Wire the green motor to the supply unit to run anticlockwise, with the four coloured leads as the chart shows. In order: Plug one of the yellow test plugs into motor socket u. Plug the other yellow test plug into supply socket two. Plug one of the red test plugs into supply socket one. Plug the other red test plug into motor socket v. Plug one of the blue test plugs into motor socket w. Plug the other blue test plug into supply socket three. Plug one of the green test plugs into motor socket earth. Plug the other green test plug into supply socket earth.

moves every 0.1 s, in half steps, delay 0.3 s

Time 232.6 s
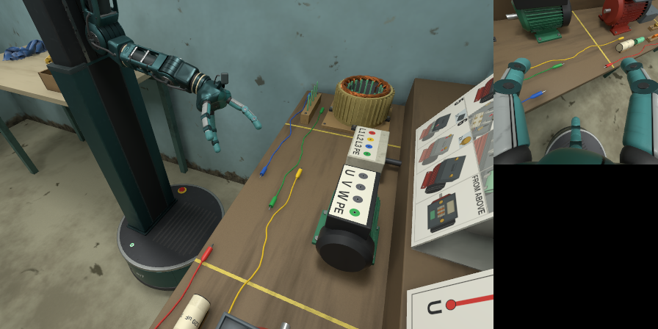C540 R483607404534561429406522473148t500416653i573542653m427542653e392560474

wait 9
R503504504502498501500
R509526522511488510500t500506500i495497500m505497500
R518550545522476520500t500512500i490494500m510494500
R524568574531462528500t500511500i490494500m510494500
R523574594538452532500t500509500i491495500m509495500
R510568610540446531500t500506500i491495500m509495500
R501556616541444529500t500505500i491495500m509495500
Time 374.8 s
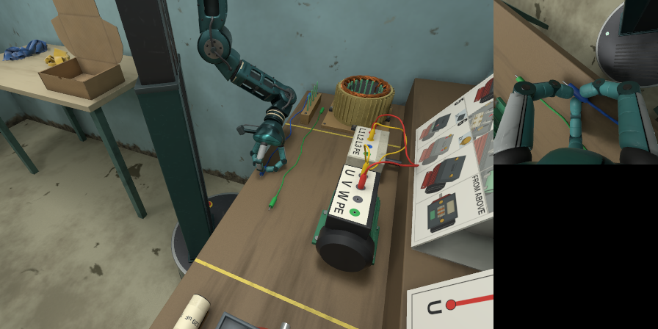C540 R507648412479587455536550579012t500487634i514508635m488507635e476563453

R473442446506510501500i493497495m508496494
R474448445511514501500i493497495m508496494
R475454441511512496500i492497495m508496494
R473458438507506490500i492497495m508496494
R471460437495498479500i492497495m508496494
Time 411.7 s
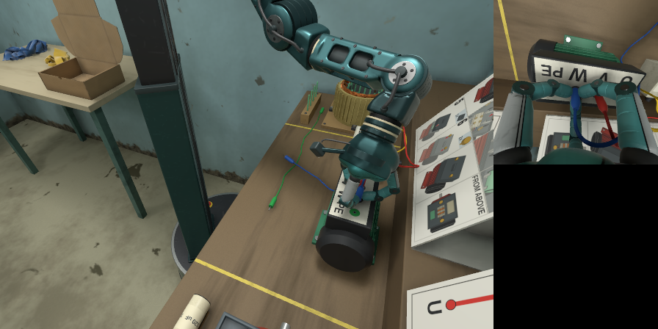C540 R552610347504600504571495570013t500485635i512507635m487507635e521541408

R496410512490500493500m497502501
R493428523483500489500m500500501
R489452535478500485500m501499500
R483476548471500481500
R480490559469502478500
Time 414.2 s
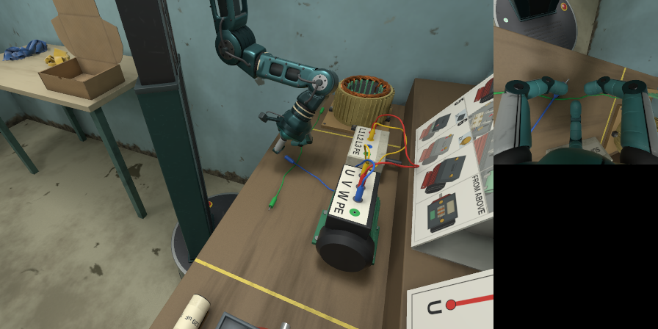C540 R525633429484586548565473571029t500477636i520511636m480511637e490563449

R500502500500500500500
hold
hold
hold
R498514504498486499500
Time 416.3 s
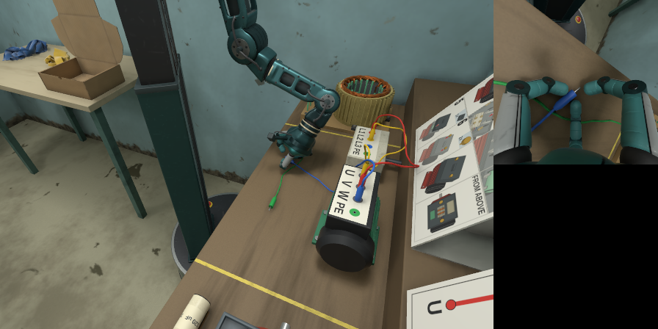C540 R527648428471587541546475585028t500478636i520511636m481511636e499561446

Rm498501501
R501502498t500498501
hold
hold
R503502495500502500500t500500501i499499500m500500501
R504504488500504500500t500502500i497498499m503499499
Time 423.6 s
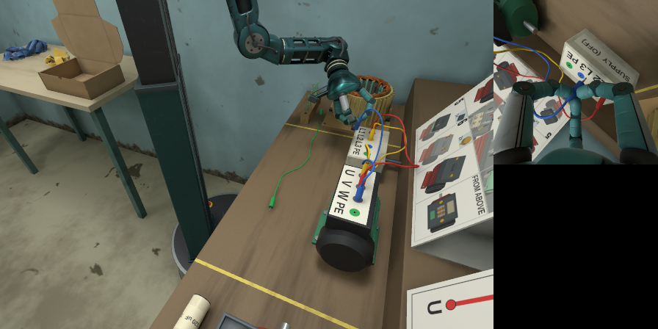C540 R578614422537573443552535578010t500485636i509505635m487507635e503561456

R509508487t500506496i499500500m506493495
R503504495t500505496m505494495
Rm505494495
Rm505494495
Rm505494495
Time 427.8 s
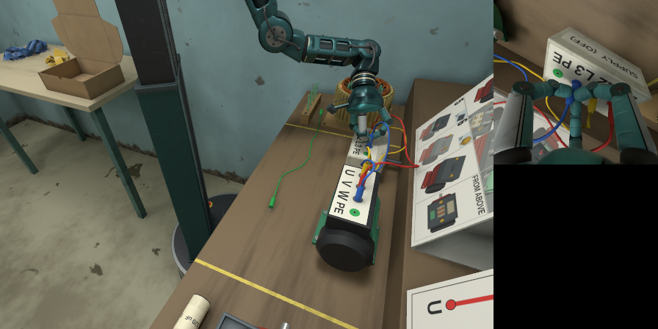C540 R585624416522592468553517583007t500485636i505503632m487507635e518556452

Rt500512491m513489488
Rm513489488
Rm513489488
Ri494497496m513489488
R502500501m513489488
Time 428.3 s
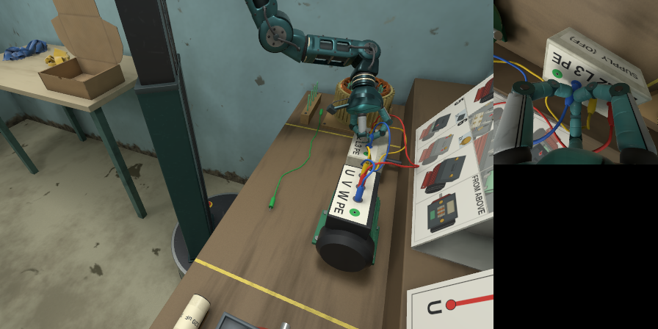C540 R585625416522592468553517583007t500485636i505503631m488507635e518556452

Ri494497497m513489488
Rm513489488
R500502500m514489488
R500500500m514489487
Rm514489487
Ri495497497m514489487
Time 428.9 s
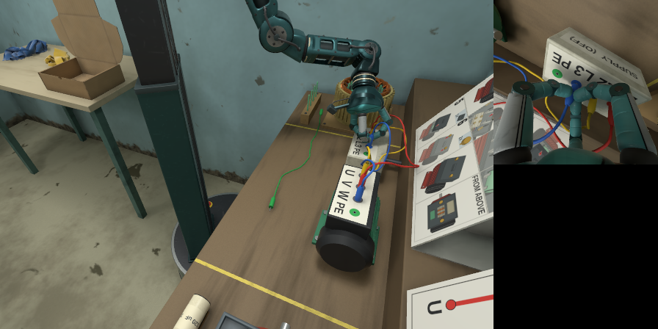C540 R585625416522592468552517583007t500485636i505503631m488507635e518556452

Rm514489487
Rt500513490i495497498m514489487
Rt500507495i497499499m508493493
Rt500501500i499500500m501499500
Rt500499500i501500500m499500500
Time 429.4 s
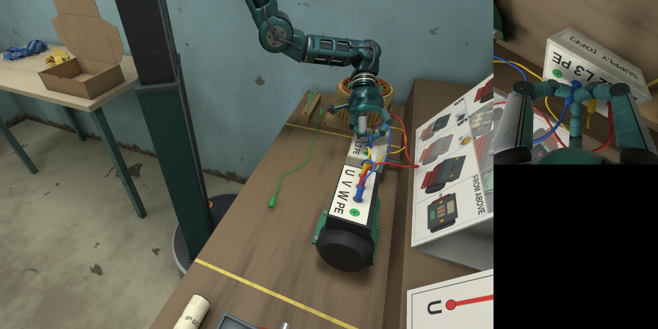C540 R585625416522592468552517583007t500485636i505503632m488507635e518556452

Rt500498500i502501500m498501500
Rt500497500i503502500m498501500
Rt500497500i503502500m497501500
hold
Ri506503502
R501498498506498505500t500501500i506504504
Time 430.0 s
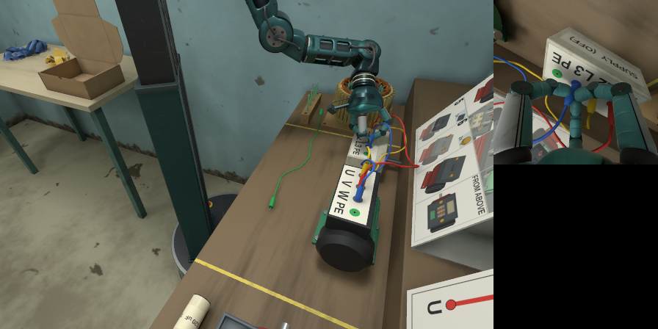C540 R585625416522592468552517584011t500482636i507504631m486508636e518556452

R503496495521494517500t500501500i506504504m500500501
R505494489534490526500
R505494485539488530500
R504496487532490525500t500505500i497498501m504498500
R503498495518494513500m504497500
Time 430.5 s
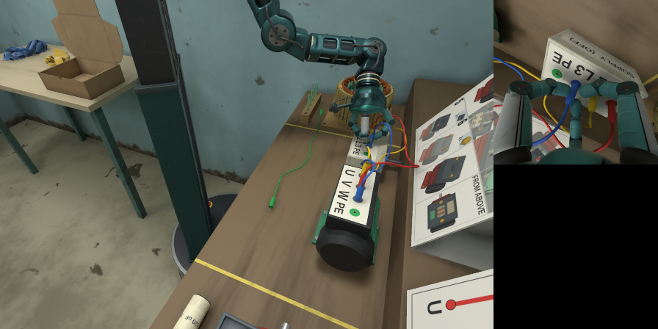C540 R585624416516596477549513586018t500482636i514508635m484509636e520555450

R500498500t500505500m505497500
Rt500504500i501500500m505497500
Rt500504500m502499500
Rt500501498i496498497m504498497
Rt500505495i488493492m510495492
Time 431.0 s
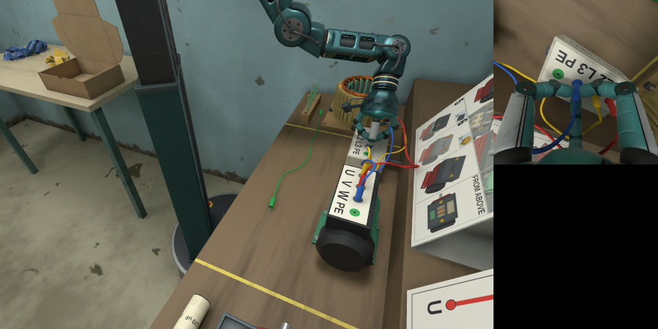C540 R585624414503600496543502590011t500487636i512507637m488507637e528551445

Rt500508493i486492490m513493489
R500500500t500509493i486492490m514492488
Rt500510493i486492489m514492488
R500500500t500511492i484491487m516491486
R499500502
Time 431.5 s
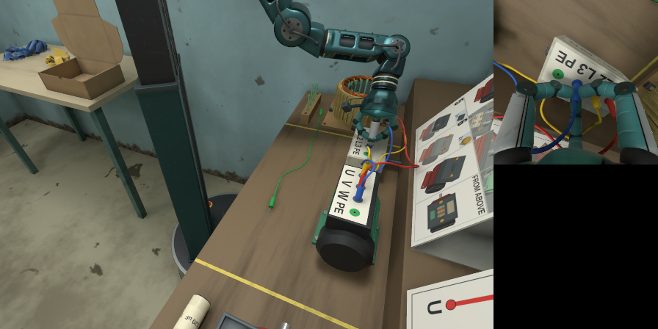C540 R585624414503600496543502590008t500489635i511507636m490506636e528551445

R496504503i483490487m516490485
R496512503m517490485
R496520503t500512491i482490485m518489484
R495526502i481489485m518489484
R495530502m518489483
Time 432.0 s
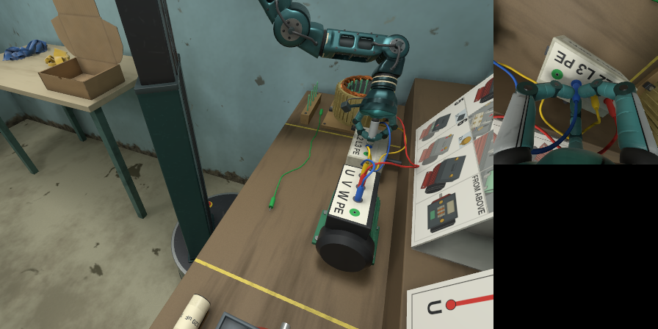C540 R585624415503600496543503590008t500489635i511507636m489506636e528551445

R495530502m518489484
R495526502
hold
hold
hold
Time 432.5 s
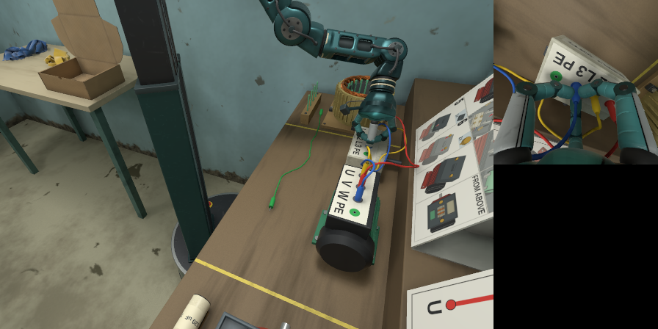C540 R585626415504600495543503590008t500489634i511507635m489506635e529550445

R497512501t500507495i489493492m511494492
R498500499t500501500i498499500m502499500
R498498499t500499500i501500500m499500500
Rt500498500m499501500
Rt500498499i502501499m498501499
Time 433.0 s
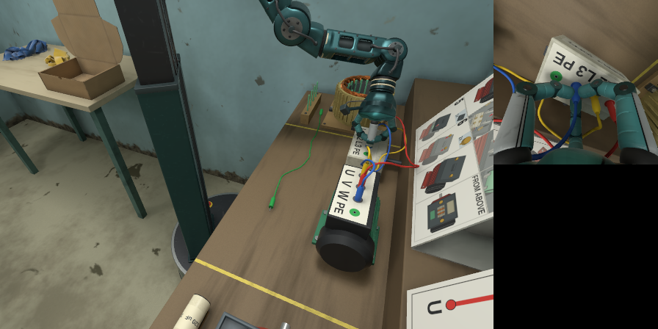C540 R585626415504600496543502590008t500489634i511507635m489506635e529550445

R499496502t500497500i502501500m498501500
R500472500t500492500i507504500m493504500
R500446500t500492501i506504501m492505500
R496418498496500498500m494503501
R492404498492500494500t500497501
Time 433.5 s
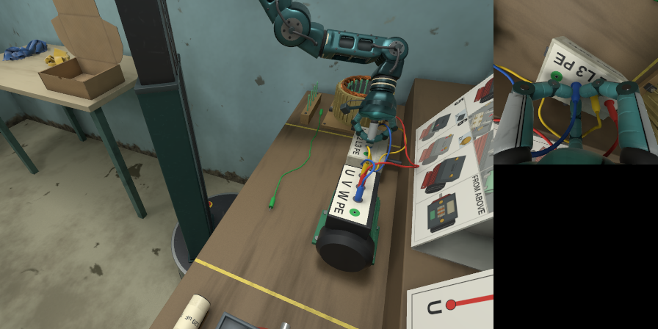C540 R585625415503600496543503590014t500485635i514508635m487508636e528551445

R479412497484498488500t500499501
R463430493470494483500
R436458486454492484500
R409480477443490490500
R389508468445492508500
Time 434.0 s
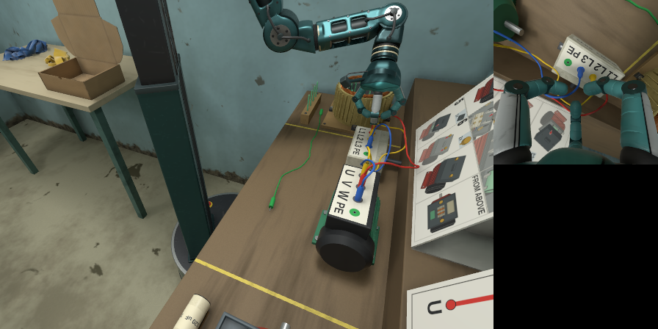C540 R582604414509599487542508590029t500477636i519511636m480512637e521554447

R381530461456496530500
R381550457473500540500
R382562455488504539500
R386570455499506529500
R388574456506504519500
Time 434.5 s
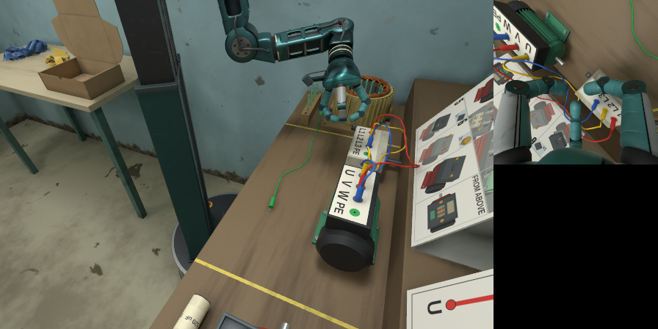C540 R557603405506586449533546582029t500478636i519511636m480512637e495562452

R389576459507504512500
R395576459507502508500
R412574461504502504500
R430568466
R453554473
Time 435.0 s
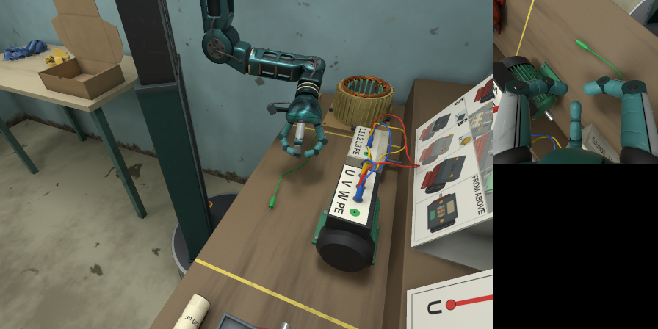C540 R527622393486586451526551582029t500478636i519511636m480512637e480563454

R472540480
R488522488
R496508494
R501500498500500500500
R503500499
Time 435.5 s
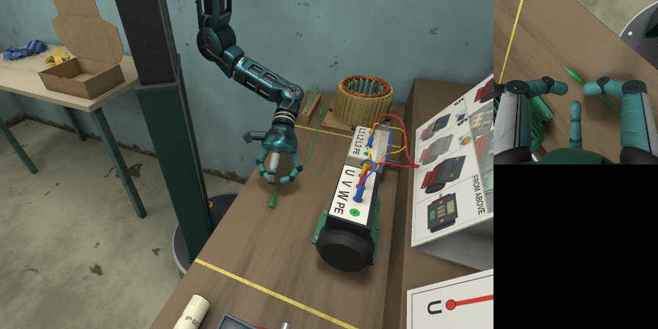C540 R513636386485587452526550583029t500478636i519511636m480512637e477562457

hold
hold
R497518487
R494536477
R493544474
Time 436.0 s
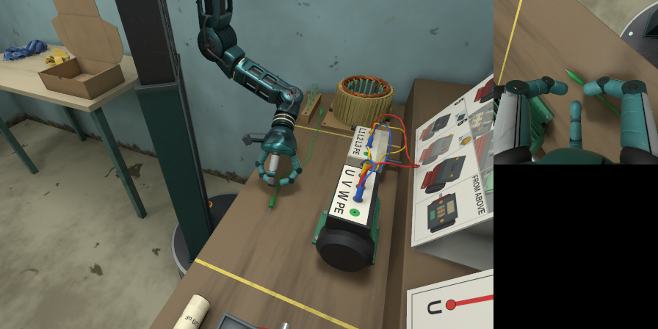C540 R513637386485587452526550583029t500478636i519511636m480512637e477563457

R494540477
R494532481
R495524487t500503501i498499501m503499500
R499516493t500505501i496498501m504497500
R499510497t500505500
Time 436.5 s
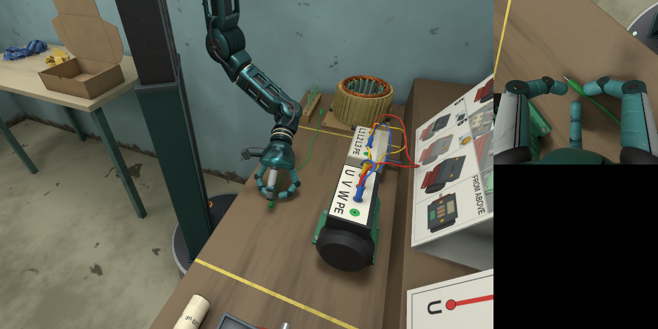C540 R512645380485587453526550583029t500478636i519511636m480512637e483563454

Rt500504499i496498500m504498500
R497508501t500504499i496498500m504498500
Rt500499500i499500500m501500500
Rt500501499i497498498m503498498
Rt500503498i495497497m505497497
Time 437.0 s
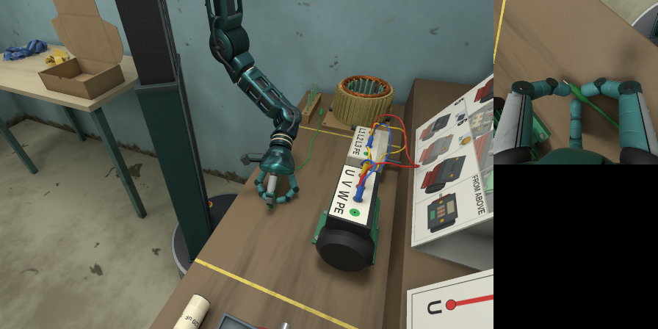C540 R511648379485587452526550583018t500483636i515509636m484509636e486563452

hold
hold
Rt500501500
R498504499i494497497m505497497
R492492494t500502499i492496495m507496496
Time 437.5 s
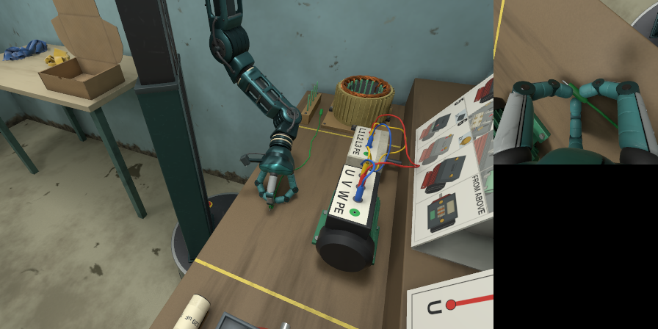C540 R511648379485587453526550583013t500486634i513508635m487508635e486563452

R484476483m507496495
R465456463498500499500i492496494m507496495
R443440443t500501500m508496495
R428432429496500498500i492496494m508496495
R427428422494502495500t500500501i492496494m508496495
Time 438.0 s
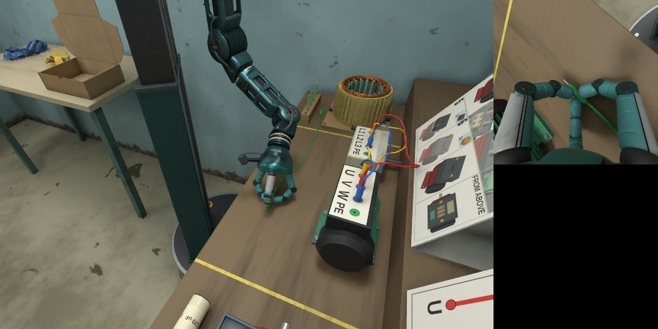C540 R509645377485587453526549583011t500488634i513507635m487507635e484563453

R430426416492508485500i491496494m508497495
R439422412491512473500i491496494m508497495
R457422419492518462500i491496494m508497495
R480430432493520454500i491496493m508497494
R506438447501522449500i491496493m508497494
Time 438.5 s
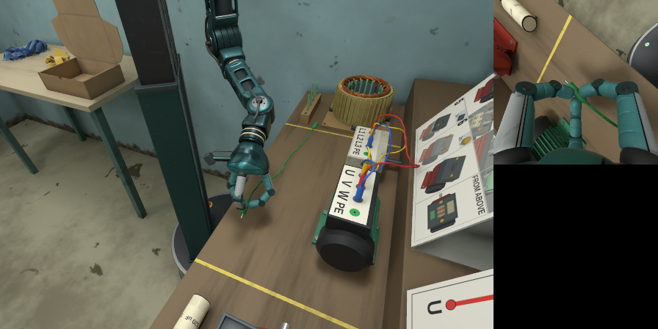C540 R492627357491586450533550580011t500488634i513507635m487507635e482563458

R526444457511522445500i491497493m508497494
R546450465523522444500i491497494m508497495
R561456472536518444500i491497493m508497494
R573464478547514450500t500499501i491497493m509497494
R578468483556512454500i491497493m509498494
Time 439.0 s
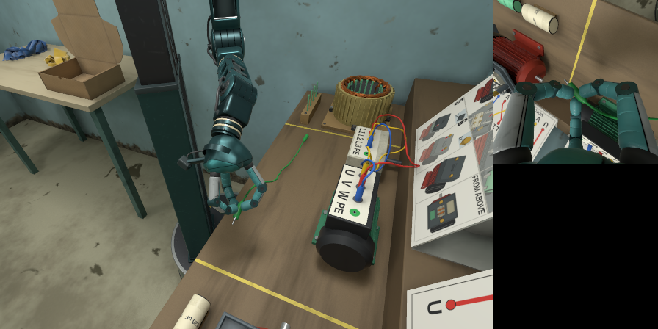C540 R492611342519585452565526572011t500488634i513507635m487507635e485563450

R584474488561510461500i491497493m509498494
R592476490563508467500i491497494m509498495
R599480493562508475500i491497494m509498495
R602482497559508480500i491497494m509498495
R605486500552508485500i490497493m509498494
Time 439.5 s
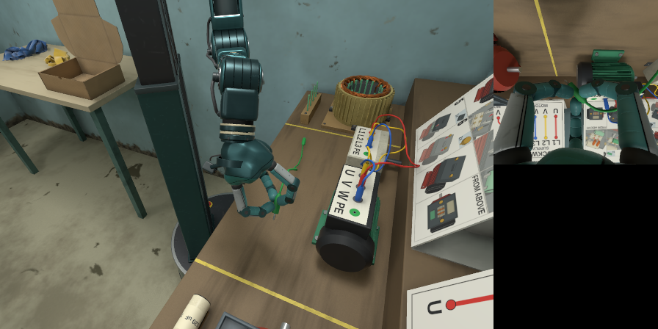C540 R513602338550585487573467560011t500487634i513507635m487507635e488558425

R604490502542510487500i490497493m509498494
R593496501529510490500i490497493m509498494
R577500502521508493500i491498493m509498494
R552506503513504495500i491498493m509498494
R530508502t500499501i490498493m509498494
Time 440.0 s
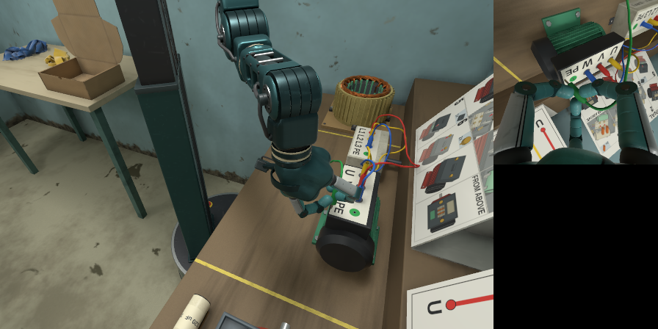C540 R540599339564575519568434531011t500487635i513507635m487507635e498543399

R513506502503502499500i490497493m509498494
R504502500i490497493m509498494
Ri490498494m509498494
Ri490498494m509498494
Ri490498494m509498494
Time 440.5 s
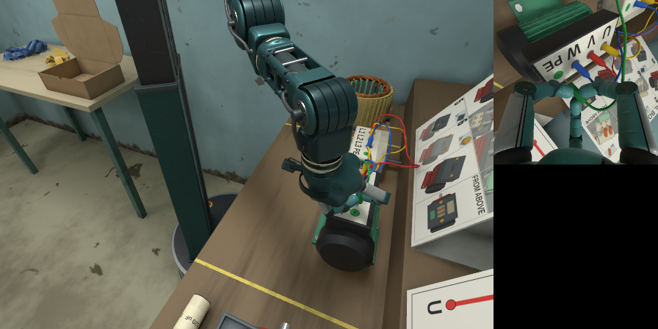C540 R550600340567571523567429523012t500487635i513507635m487507635e504535392

Ri490497493m509498494
Ri490497493m509498494
R500500500i490497493m509498494
R500502500t500500501i490497493m509498494
R498508499496496498500i490497493m509498494
R496514496495494497500i490498493m509498494
R496516496i490498493m509498494
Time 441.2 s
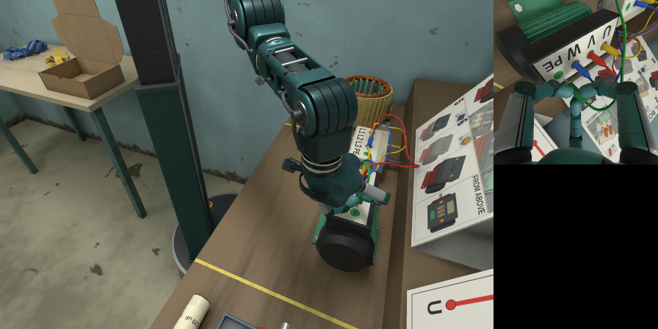C540 R550600339567571523567430523012t500487635i513507635m487507635e504535392

R498512499i490498493m509498494
R500510500i490497493m509498494
R500510500499500502500i490498493m509498494
R498504499496500512500i490498493m509498494
R496504500491500522500i490498493m510498493
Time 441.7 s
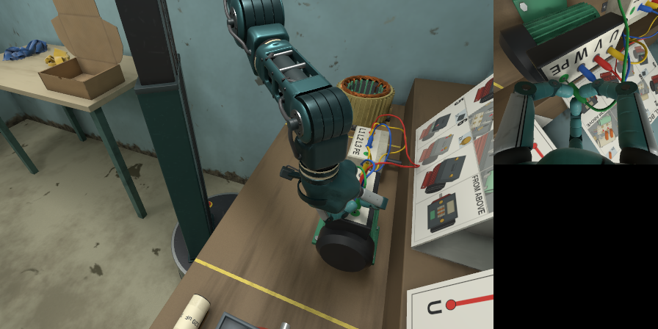C540 R549603339567571523565429527012t500487636i513507635m487507635e504534391

R496502498490500529500t500503497i493496496m506496496
R496502498491500527500
R498504499494500517500t500503497
Rt500501499
hold
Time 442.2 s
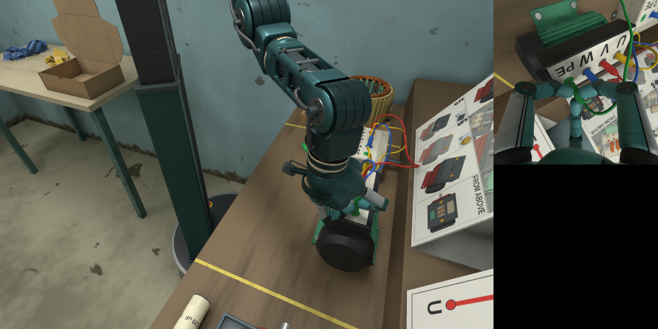C540 R548604338555581519575442530011t500488635i512507634m488507634e506535393

R500500500
hold
hold
hold
hold
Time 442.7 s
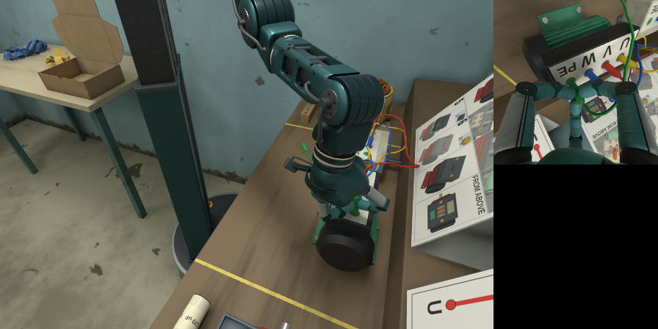C540 R548604338551584518578446531009t500490633i512507635m488507635e508535394

hold
hold
R498504499
R498508499499500502500
R498512499
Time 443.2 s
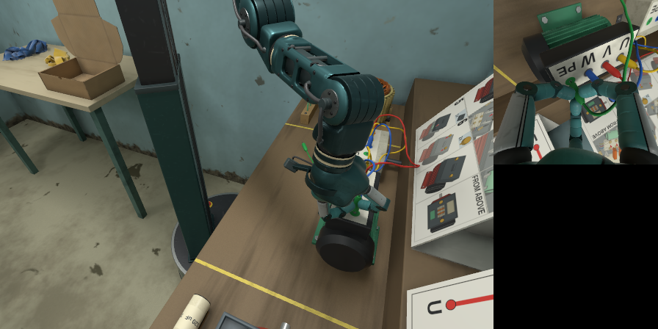C540 R548604338551584518578446531009t500490633i512507635m488507635e508535394

R500512500
hold
hold
hold
hold
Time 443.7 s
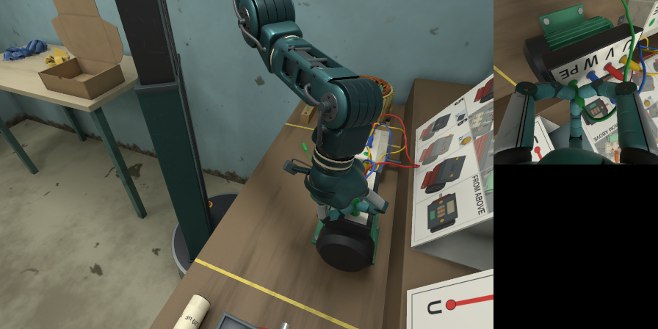C540 R548606338551585517578447531009t500490633i512507634m488507634e508535394

R500500500494500517500t500503498i490494493m510494493
R500500500489500530500t500505496i487493490m512493491
R502504501492500525500t500507496i485492489m514492490
R500508500
R498512499
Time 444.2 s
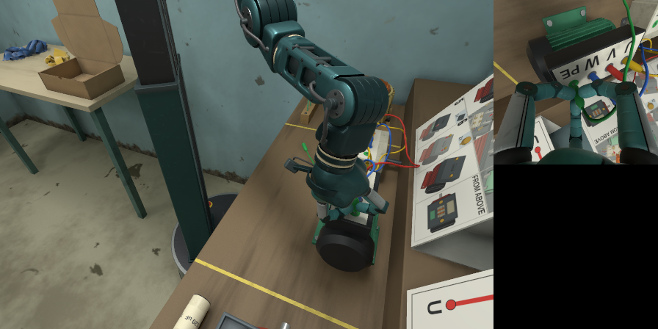C540 R547606338544588515582453533008t500490632i512507635m488507634e509535394

R498514499
hold
Rm515492490
hold
hold
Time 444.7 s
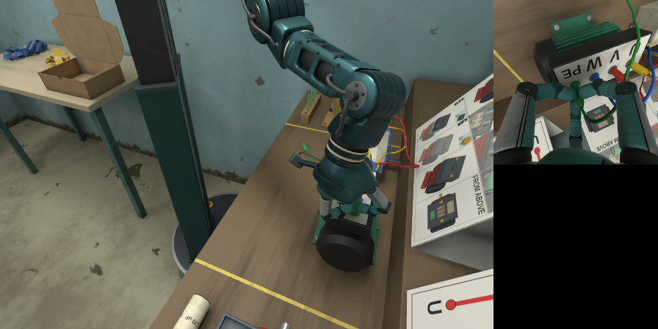C540 R547606338538592513585460534008t500491632i512507635m488507634e513533394

hold
hold
hold
hold
R501506503
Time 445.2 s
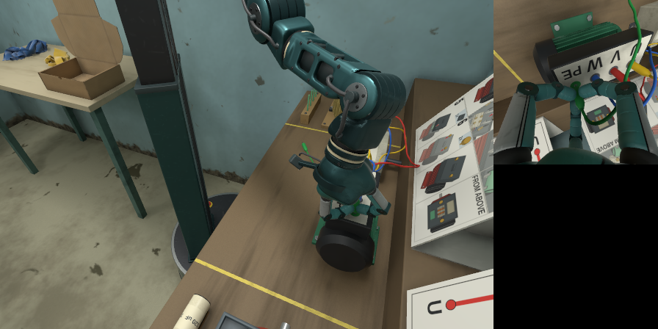C540 R547607338538592513585460534008t500491632i512507635m488507635e513533394

R502504505
R502504505
R502504505
R502508505
R502512505
R502514505
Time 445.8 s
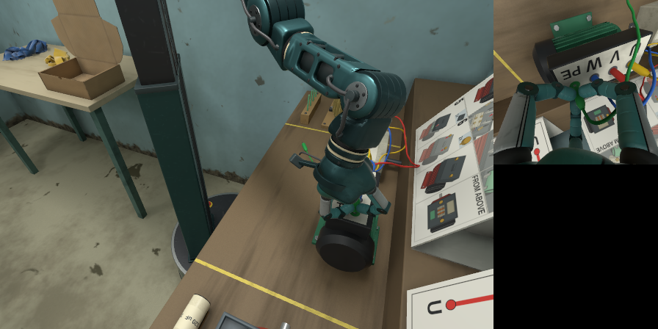C540 R548607338538592513585460534008t500491632i512507635m488507635e513534395

R503512504
R501510503501500503500
hold
hold
R501502498500500500500
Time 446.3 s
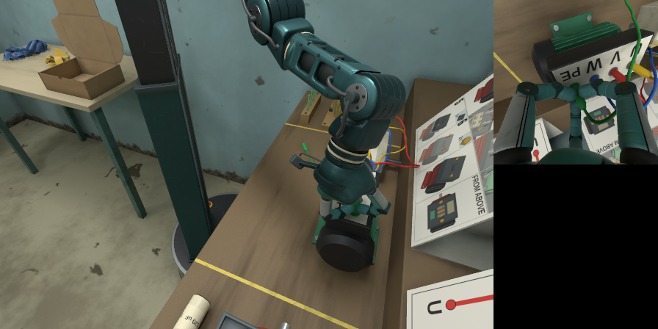C540 R548608339538592513585460534008t500492632i512507635m488507635e513534395

hold
hold
hold
R500500500
hold
